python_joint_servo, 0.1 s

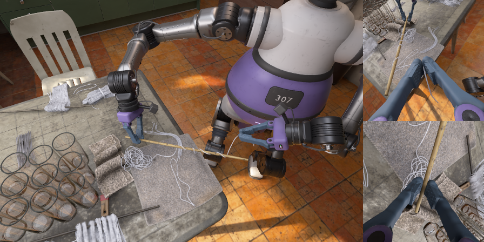R joints -17 70 18 110 -98 73 -73, 425 -470 111, 35 25 -90, 94 -13 33, 5. L joints 28 -2 -37 113 57 -83 151, 372 -127 207, -3 -87 -48, -100 3 -1, 0. Torso joints 142. Camera 757 -228 725, -59 -15 -80, -27 96 2
right.servo_j([-0.292, 1.218, 0.313, 1.912, -1.713, 1.277, -1.282])
right.gripper.move(0.005)
left.servo_j([0.489, -0.037, -0.653, 1.970, 0.999, -1.447, 2.642])
left.gripper.move(0.000)
torso.move(0.142)

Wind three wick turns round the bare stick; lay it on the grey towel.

right.gripper.move(0.000)
